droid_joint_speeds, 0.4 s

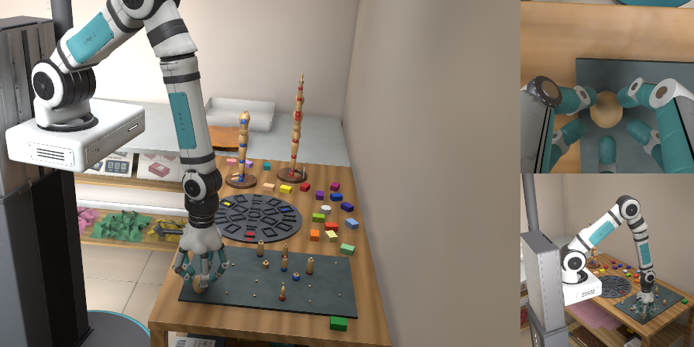R joints 14 44 122 0 14 -63, 456 -97 55, -1 0 -100, 66 75 0, 42, tips 0 -29 146, 27 -9 146, 16 23 146, -17 24 146, -28 -9 146. Torso joints 723. Base. Camera 810 -1036 790, -21 89 -41, 96 26 6

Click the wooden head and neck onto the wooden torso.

[0.00, 0.07, -0.03, 0.00, -0.04, 0.00, 0.73, 0.000, -0.005, 0.003, 0.003, 0.000, 0.001, 0.003, 0.004, 0.003, 0.001, 0.000, 0.002, -0.003, -0.001, 0.003, 0.000, 0.000, 0.000, 0.000]
